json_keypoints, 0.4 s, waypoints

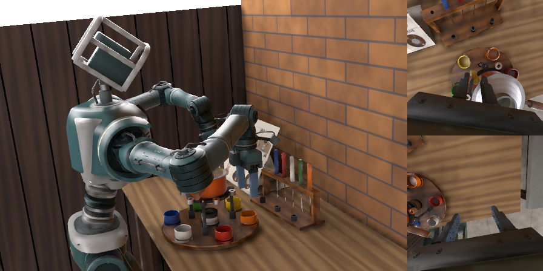R 340 -334 275, -1 0 -100, 1 -100 0, 70. L 417 67 230, 23 -14 -96, -48 -87 1, 26. Base. Camera -188 -1543 803, 31 91 -27, 94 -34 -8
{"right": {"points": [340.7, -333.3, 394.7, 339.3, -288.7, 274.5, 340.4, -378.8, 274.9]}, "left": {"points": [389.4, 84.6, 345.2, 406.5, 47.5, 230.0, 428.5, 87.3, 229.5]}, "base": [0.0, 0.0, 0.000]}

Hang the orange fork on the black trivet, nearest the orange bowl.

{"right": {"points": [353.0, -322.9, 394.8, 353.3, -298.8, 274.7, 354.2, -348.8, 275.0]}, "left": {"points": [389.4, 85.3, 360.2, 406.3, 48.1, 245.1, 428.4, 87.9, 244.5]}, "base": [-0.2, 0.2, 0.000]}
